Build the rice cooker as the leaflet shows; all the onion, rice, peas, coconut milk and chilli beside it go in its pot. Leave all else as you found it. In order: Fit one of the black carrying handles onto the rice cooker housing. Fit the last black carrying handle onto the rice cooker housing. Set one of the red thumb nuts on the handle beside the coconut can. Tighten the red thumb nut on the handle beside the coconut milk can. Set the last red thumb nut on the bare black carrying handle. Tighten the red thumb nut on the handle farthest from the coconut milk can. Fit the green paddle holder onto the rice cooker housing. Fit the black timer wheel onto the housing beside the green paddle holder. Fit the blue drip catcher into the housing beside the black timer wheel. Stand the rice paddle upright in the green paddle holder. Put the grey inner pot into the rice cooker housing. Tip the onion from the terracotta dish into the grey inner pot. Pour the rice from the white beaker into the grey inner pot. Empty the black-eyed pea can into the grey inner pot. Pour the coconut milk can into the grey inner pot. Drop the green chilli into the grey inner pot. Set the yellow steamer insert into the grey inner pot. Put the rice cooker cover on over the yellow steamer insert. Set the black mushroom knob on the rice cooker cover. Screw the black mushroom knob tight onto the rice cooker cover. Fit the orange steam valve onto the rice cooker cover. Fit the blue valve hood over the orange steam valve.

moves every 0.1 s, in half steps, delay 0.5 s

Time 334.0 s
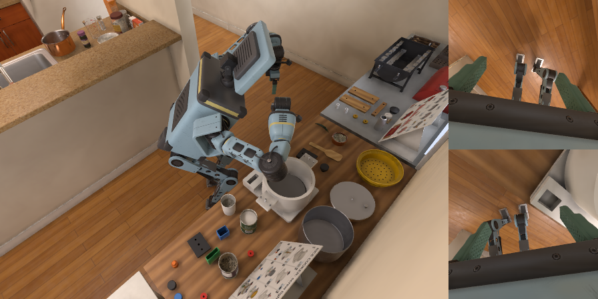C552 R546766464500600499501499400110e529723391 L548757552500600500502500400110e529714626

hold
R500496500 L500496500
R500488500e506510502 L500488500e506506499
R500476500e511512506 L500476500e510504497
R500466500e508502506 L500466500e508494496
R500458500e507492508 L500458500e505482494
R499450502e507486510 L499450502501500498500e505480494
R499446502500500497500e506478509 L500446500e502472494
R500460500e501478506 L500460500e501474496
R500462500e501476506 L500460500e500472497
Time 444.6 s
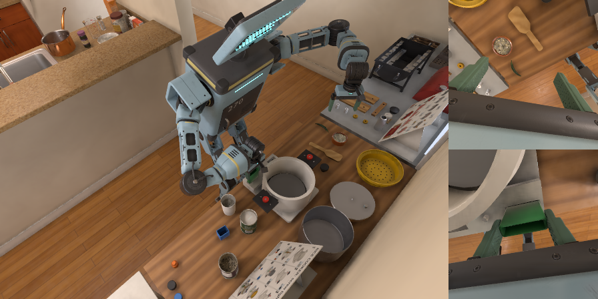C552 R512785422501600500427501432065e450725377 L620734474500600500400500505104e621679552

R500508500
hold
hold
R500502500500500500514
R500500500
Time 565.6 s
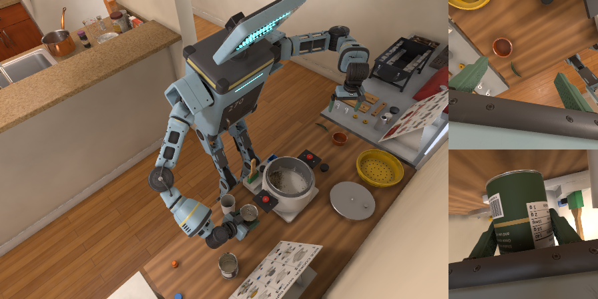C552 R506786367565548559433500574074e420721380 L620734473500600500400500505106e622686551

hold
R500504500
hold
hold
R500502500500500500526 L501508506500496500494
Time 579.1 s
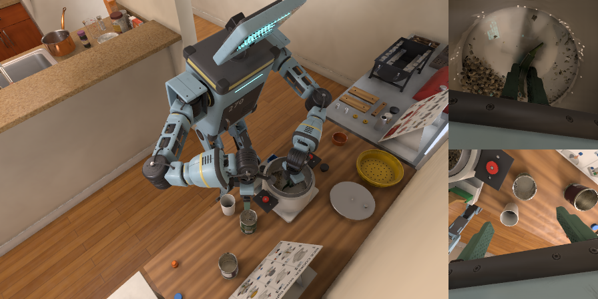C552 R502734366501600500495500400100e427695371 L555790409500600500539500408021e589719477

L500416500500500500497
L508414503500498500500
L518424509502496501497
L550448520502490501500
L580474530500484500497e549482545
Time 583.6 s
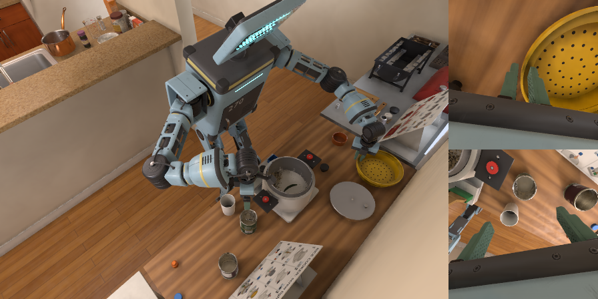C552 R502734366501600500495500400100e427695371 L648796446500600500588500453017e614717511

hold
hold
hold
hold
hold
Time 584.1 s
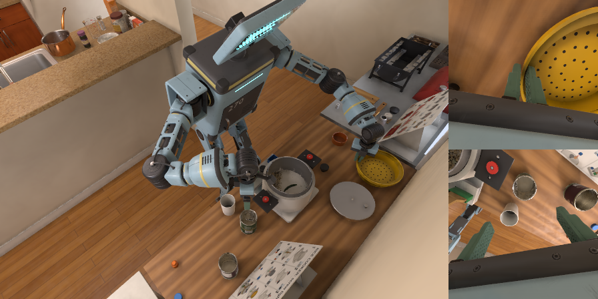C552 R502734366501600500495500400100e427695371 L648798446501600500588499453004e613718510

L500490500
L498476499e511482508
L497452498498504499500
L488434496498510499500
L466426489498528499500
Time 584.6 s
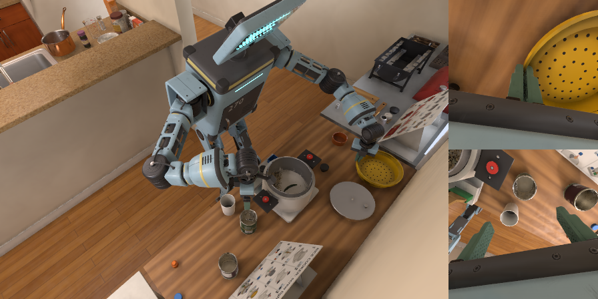C552 R502734366501600500495500400100e427695371 L648798446501600500588500453003e613718510

L443430482500544500500
L431430478500554500500
L427428474500560500500e508464503
L424428475500560500500e505464496
L424428475500560500500e504468491
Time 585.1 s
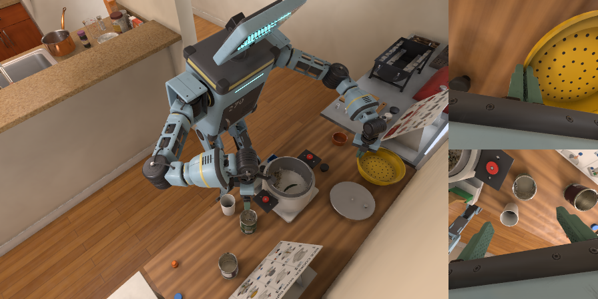C552 R502733366501600500495500400100e427695371 L645785444500600500583500444003e617711515

L424430475500560500500e502470487
L424428475498562499500e499470482
L424432475498560499500e497470478
L422440474499560502500e493474472
L424452475499560502500e491480468
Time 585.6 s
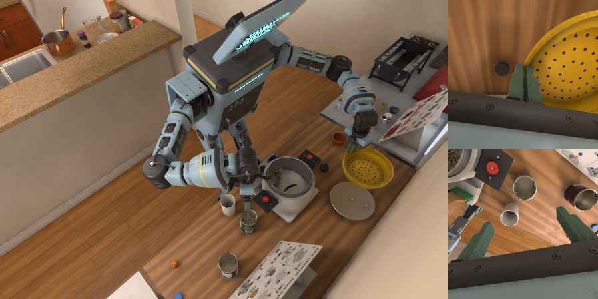C552 R502734366501600500495500400100e426695371 L627768439500600500548500412003e619704516

L425458473497560500500e488482466
L424478478500560500500e485490464
L421482475500562500500e483492460
L424488475499560502500e481494458
L425492476497558500500e480496460
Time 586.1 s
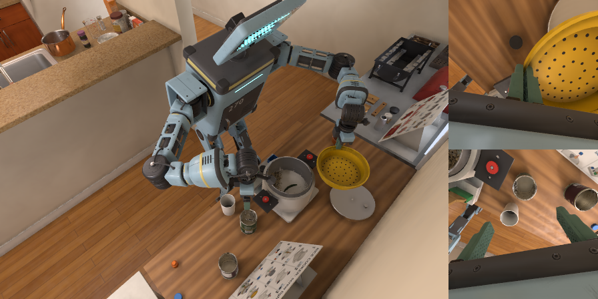C552 R502734365501600500495500400100e427695371 L604749431500600500485500401003e618695508

L433490476497552500500
L442492481499546502500
L458494486499532502500
L474494491499518502500
L490498497499508502500
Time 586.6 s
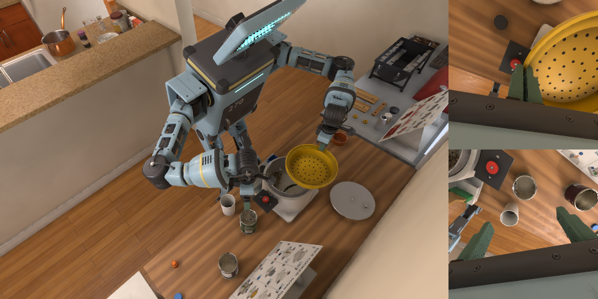C552 R502734365501600500495500400100e427695371 L583745425500600500434500425003e613693497

hold
L500500500499500502500
L500498500
hold
hold
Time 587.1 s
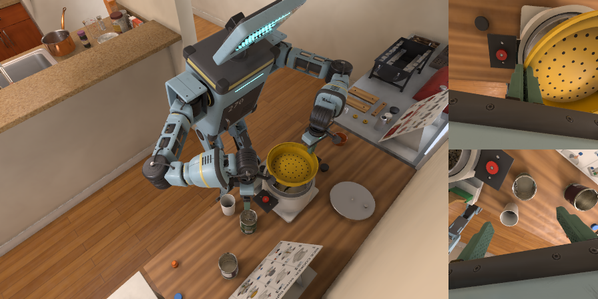C552 R502734365501600500495500400100e427695371 L573743422500600500417500445003e609693491

hold
L501510498499500502500
L500522497498500503500
L501536496499500504500
L501542496499500504500
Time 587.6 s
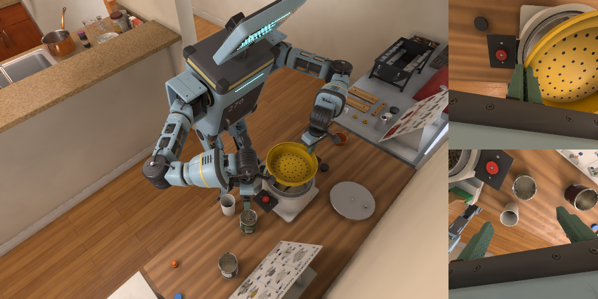C552 R502734366501600500495500400100e427695371 L573743422500600500416500445003e609693491

L501538498
L501528498498500503500
L500518500
L500516500
L498524499
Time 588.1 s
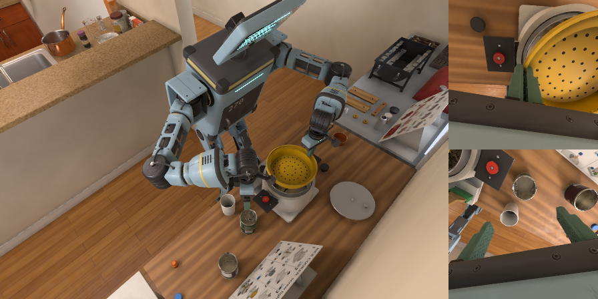C552 R502734366501600500495500400100e427695371 L574750421498600499417498445003e609697491

L498534499e498510499
L500534500
L500528500
L499522502
L500516500
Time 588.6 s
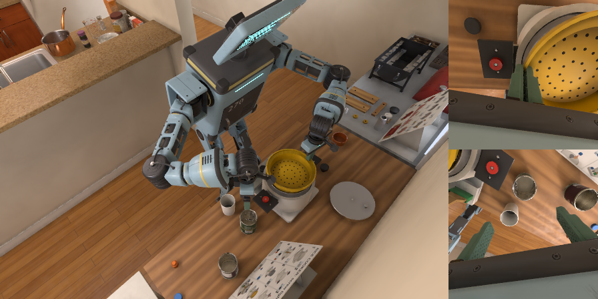C552 R502734366501600500495500400100e427695371 L574757421497600499417497445003e609701492

L498510499
hold
hold
hold
hold
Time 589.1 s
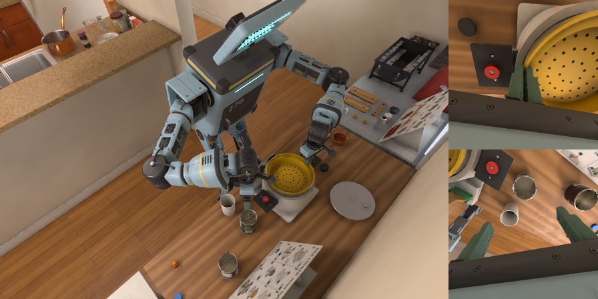C552 R502734366501600500495500400100e427695371 L574764421497600499417497445003e609703492

hold
hold
L500502500500500500514
L500500500
L500490500
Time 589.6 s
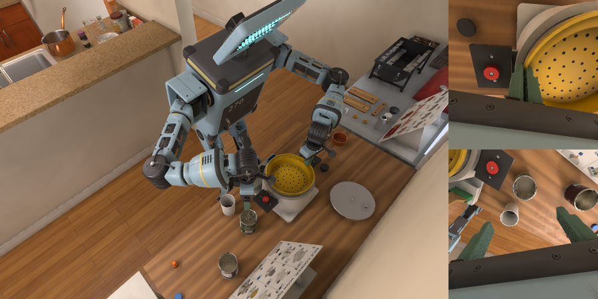C552 R502734366501600500495500400100e427695371 L574765421497600499417497445003e608704492

L500476500
L501456498
L500446500
L500454500
L500468500
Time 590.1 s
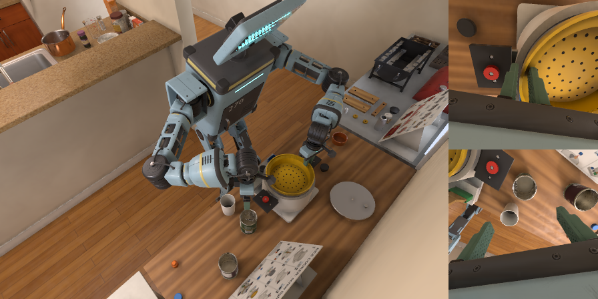C552 R502734366501600500495500400100e427695371 L574764421497600499417497445017e608704492

L500486500
L500494500
hold
hold
hold
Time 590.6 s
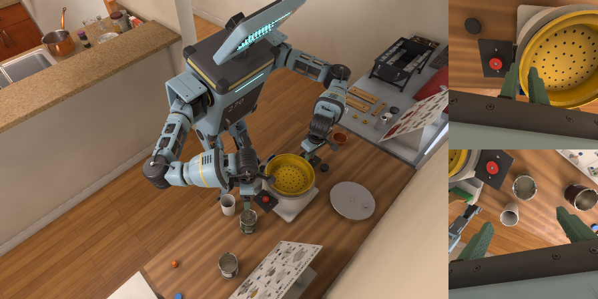C552 R502734366501600500495500400100e427695371 L574753421497600498417497445017e609699492

B501500500
B508496500
B521490500
B535484500
B545479500
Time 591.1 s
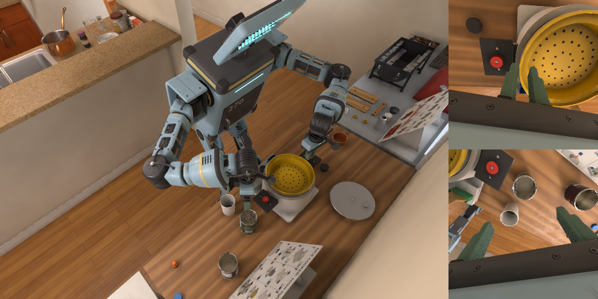C552 R502734366501600500495500400100e427695371 L574752421497600499417497445017e609698491

B549477500
B548477500
B542480500
B532485500
B517492500
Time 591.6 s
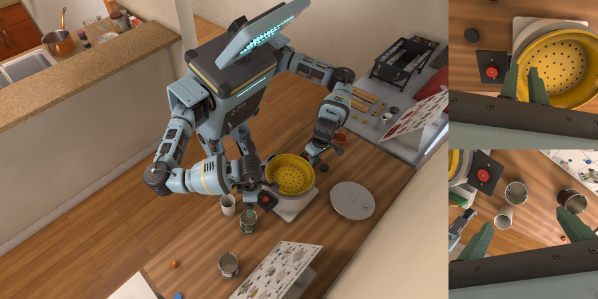C552 R505733355501600499495499400100e429695363 L577752410497600498417497445017e612698483

hold
hold
hold
hold
hold
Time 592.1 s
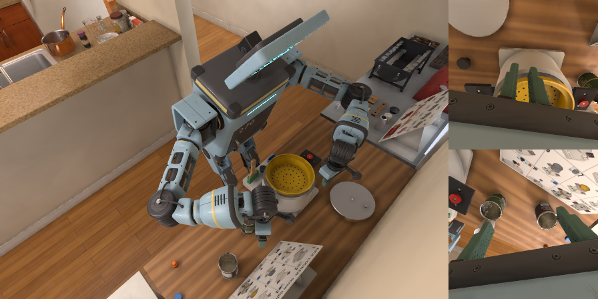C552 R513734329501600500495500400100e437695336 L585753385497600499417497445017e620698456

hold
hold
hold
hold
hold
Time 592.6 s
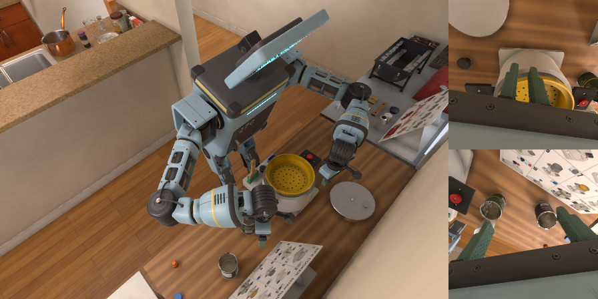C552 R513734331501600500495500400100e437695337 L585752386497600499417497445017e620698457

hold
L507504500500506500507
L518510503500514500500
L534522505500528500500
L551532506498542499500
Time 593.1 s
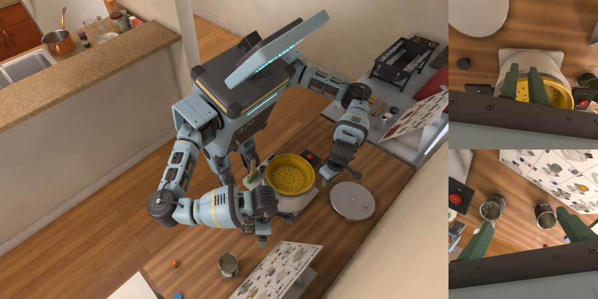C552 R512734331501600500495500400100e437695336 L585752386497600499417497445017e620698457

L568542509500556497500
L582550512500568497500
L587558511500574497500
L589562512500574497500e509514522
L586564510500572497500e505514516
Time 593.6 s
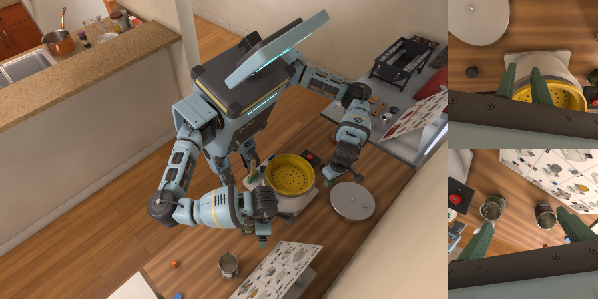C552 R512734331501600500495500400100e437695336 L591756387497600499407497463024e622700460

L581562509498570499500e502518511
L568556509498560499500
L557544508500548497500
L536530505500532497500
L520518503501520498500
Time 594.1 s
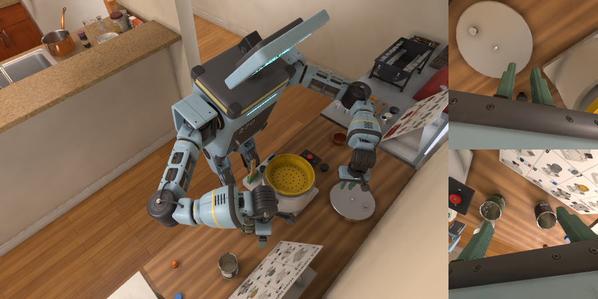C552 R512734331501600500495500400100e437695336 L614772390499600500404499527024e624704466

L510508500500510500500
hold
hold
hold
hold
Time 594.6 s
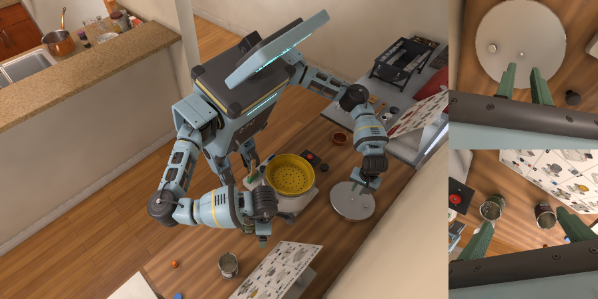C552 R512734331501600500495500400100e437695336 L627783392500600500421500562024e623709467

hold
hold
hold
hold
hold
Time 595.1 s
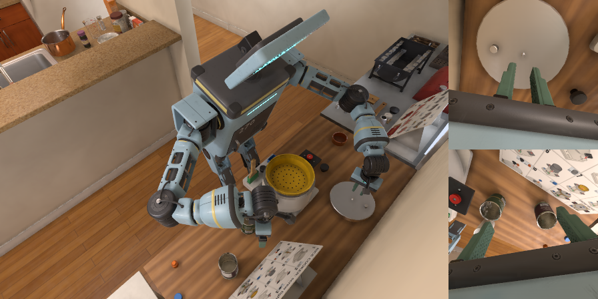C552 R512734331501600500495500400100e437695336 L628783392500600500422500563024e623709467

hold
L500510500
L500524500
L500548500
L502564501
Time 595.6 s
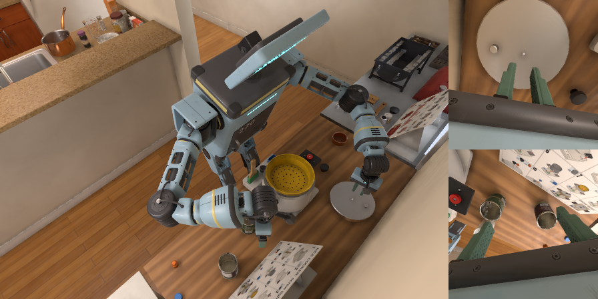C552 R512734331501600500495500400100e437695336 L628783392500600500422500563024e623709467

L500564500
L500556500498502499500
L500540500
L500528500
hold
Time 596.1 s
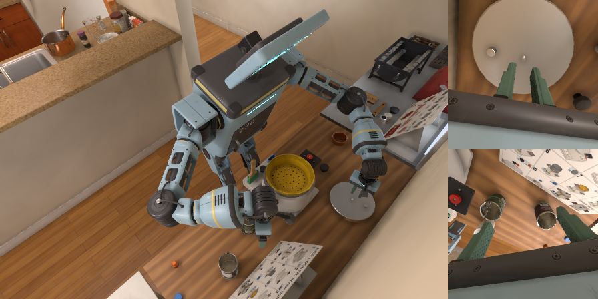C552 R512734331501600500495500400100e437695336 L628792392500600500422500563024e621714465

L500504500
hold
L500500500500500500476
hold
hold
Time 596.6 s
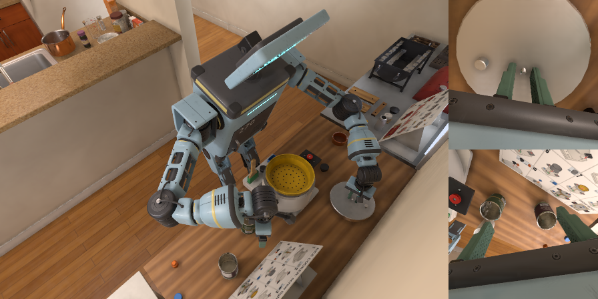C552 R512734331501600500495500400100e437695336 L628802392500600500423500563024e618719464

hold
hold
hold
hold
L500488500e506486499
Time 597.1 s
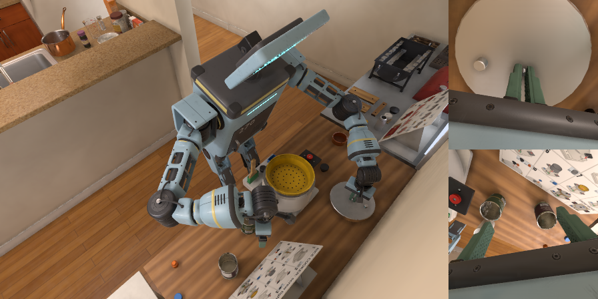C552 R512734331501600500495500400100e437695336 L628802392500600499423500563007e618719464

L500474500
L498450499
L490430503
L478412503500498500500
L467408507
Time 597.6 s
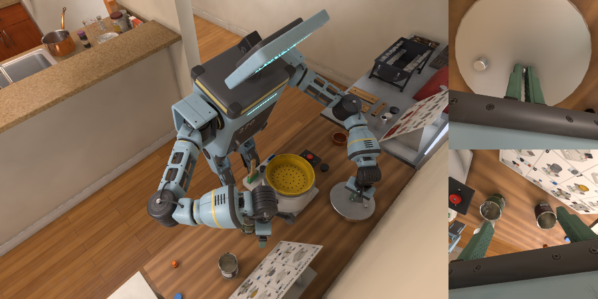C552 R513734331501600500495500400100e437695336 L628802392500600500423500563007e619718464

L458404509e521452516
L456400509e518450513
L454400508500498500500e513452510
L451400508e511454506
L452402511e508456503
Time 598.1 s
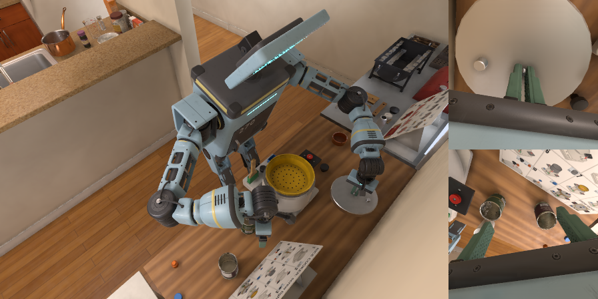C552 R513734331501600500495500400100e437695336 L624783393500600499422501563007e624709468

L446408512502498501500e504460498
L428434513e499470492
L407466517e495486486
L396482519500498500500e492494481
L394488520500496500500e488496473
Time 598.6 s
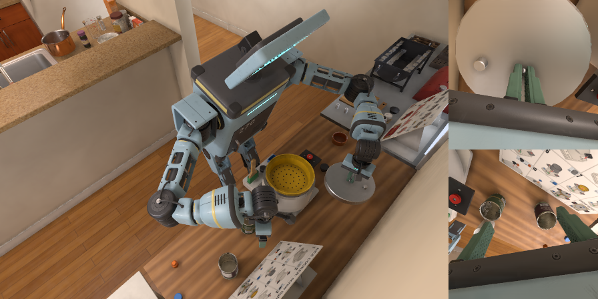C552 R512734331501600500495500400100e437695336 L611757395501600499421501562007e628697471

L394490520e484498468
L394492520500498503500e482500461
L394490520500498503500e477498455
L396492522502498501500e472498451
L407488517500498500500
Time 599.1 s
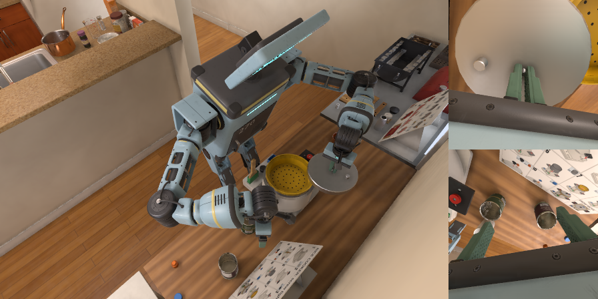C552 R512734331501600500495500400100e437695336 L590747399501600499420501560007e627692469

L421492515500498500500
L446496512
L467496507
L486496502
hold
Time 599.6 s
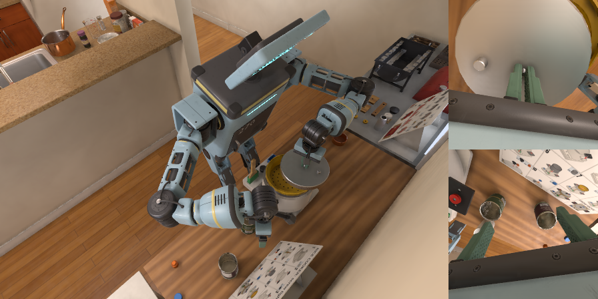C552 R513733331501600500495500400100e437695336 L562745405500600500419500558007e621692458

hold
L500498500
hold
hold
hold
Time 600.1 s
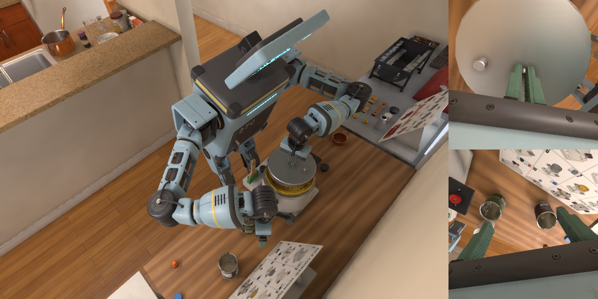C552 R512734331501600500495500400100e437695336 L551744407500600500418500557007e616692450

hold
L500508500
L500520500
L502536501
L502542501502498501500
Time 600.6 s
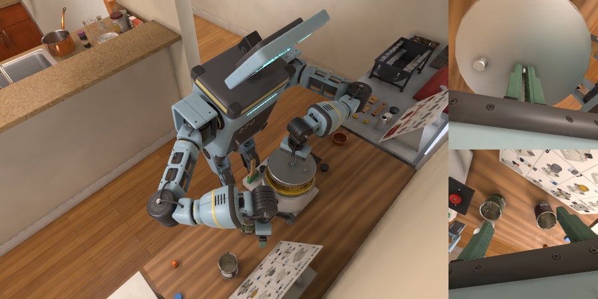C552 R512734331501600500495500400100e437695336 L551744407500600500418500557007e616692450

L500536500
L500526500
L500518500
L500514500
L500514500
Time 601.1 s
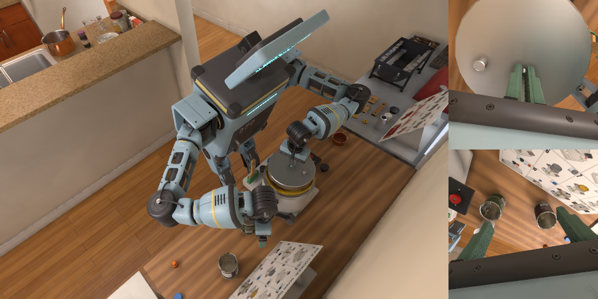C552 R512734331501600500495500400100e437695336 L551751407499600500418499557007e616696451

L500512500
L500506500
L499502502
hold
hold
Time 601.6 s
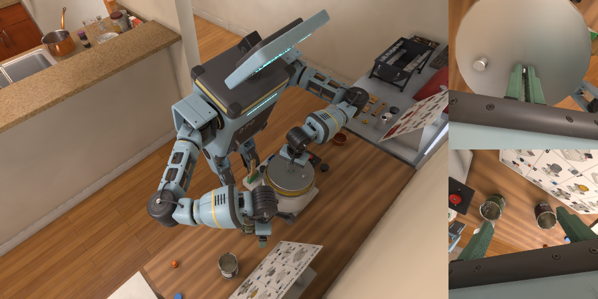C552 R512734331501600500495500400100e437695336 L551757407499600501418499557007e616700451

hold
hold
hold
hold
L500502500500500500513
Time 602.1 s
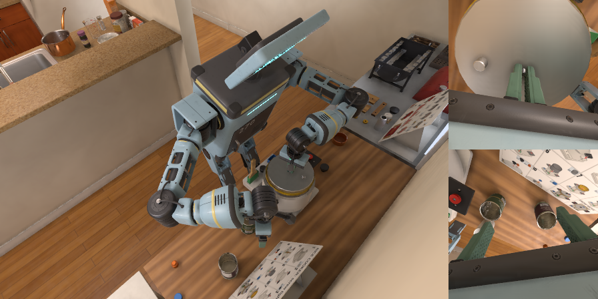C552 R512734331501600500495500400100e437695336 L551758407499600500418499557007e615700451

L500498500
L501490498
L501478498
L503458502e504470501
L510446507500502500540
